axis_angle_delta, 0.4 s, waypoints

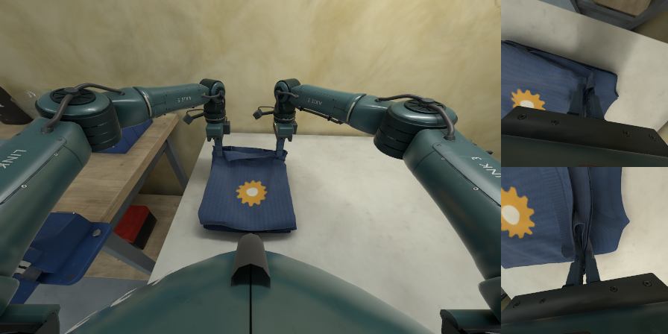R 576 -104 911, -13 1 -99, 99 1 -13, 7. L 578 114 910, -14 1 -99, 99 2 -14, 8. Base. Head 0 46. Camera 110 0 1310, 70 0 -72, 0 -100 0

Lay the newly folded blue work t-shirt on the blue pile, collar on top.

right position: 0.5 0.0 -2.0; rotation: 0.06 0.85 0.53 0.1; gripper: 0.5
left position: 0.5 0.0 -2.0; rotation: 0.11 0.78 0.62 0.2; gripper: 0.4
base: -0.1 0.0 0.0
head: 0.0 -0.1
